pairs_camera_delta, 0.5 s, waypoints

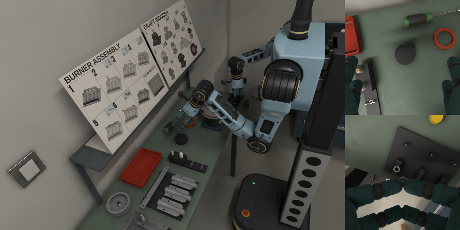R 390 -108 1380, 21 77 60, 9 -63 77, 0, tips 19 -7 109, 19 9 109, -19 5 108, -19 -7 108. L 63 17 1083, -26 51 82, 65 -54 54, 112, tips 19 66 131, 19 -66 131, -19 -66 131, -19 66 132. Base. Camera 876, -13 -78 -62

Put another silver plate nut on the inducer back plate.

R: position x=-79 y=+10 z=-70 rotation rx=-7.8 ry=-45.8 rz=-36.4 grip=-1 thumb thumb_x=+0 thumb_y=+4 thumb_z=-2 index index_x=+0 index_y=-6 index_z=-4 middle middle_x=+0 middle_y=-5 middle_z=-4 ring ring_x=+0 ring_y=+5 ring_z=-3 | L: position x=+0 y=+0 z=+0 thumb thumb_x=+0 thumb_y=+0 thumb_z=+0 index index_x=+0 index_y=+0 index_z=+0 middle middle_x=+0 middle_y=+0 middle_z=+0 ring ring_x=+0 ring_y=+0 ring_z=+0
